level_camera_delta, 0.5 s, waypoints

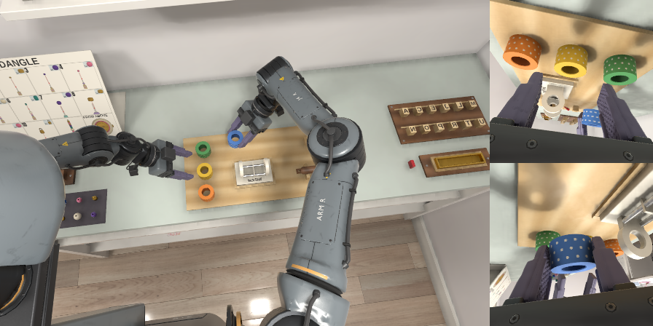R -28 840 424, -55 77 -33, 58 6 -81, 48. L -183 841 328, 64 77 8, -12 0 99, 66. Base. Camera 1752, -1 93 37, 100 1 0

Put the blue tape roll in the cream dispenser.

R519476479546450528491 L500500500
